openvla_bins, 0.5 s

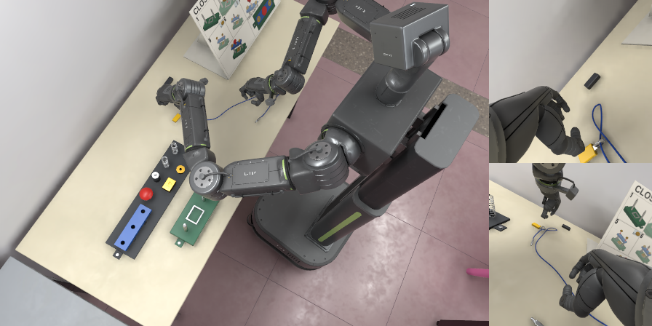R 17 -209 1388, -21 51 84, -79 -59 17, 6, tips 14 26 91, 15 53 92, 5 37 62, -8 33 56, -18 33 50. L -251 -204 1389, -10 40 91, 83 55 -14, 19, tips 14 -18 91, 14 -61 92, 5 -37 61, -8 -34 53, -18 -32 48. Base. Camera 1292, 8 -35 -94

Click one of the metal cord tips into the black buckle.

170 142 150 164 154 126 20 128 128 128 128 128 128 128 128 128 128 128 128 128 128 128 112 84 150 85 96 125 60 128 128 128 128 128 128 128 128 128 128 128 129 128 128 128 128 128 128
